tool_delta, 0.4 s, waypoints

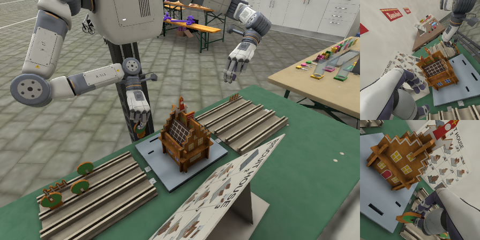R -181 486 581, -25 95 -18, 59 0 -81, 0, tips 15 38 124, 25 52 126, 7 55 125, -10 41 57, -21 40 52. L 190 344 681, -14 97 -18, 61 23 76, 31, tips 15 -24 124, 24 -70 125, 7 -70 125, -10 -40 66, -21 -39 60. Base. Camera 618, -2 63 78, 100 4 0

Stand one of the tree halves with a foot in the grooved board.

R604504466499500499500t503518493i496489496m499492496r500501499l500501499 L500500501500500500501t500500500i500499500r500500499l499500500 B500500500
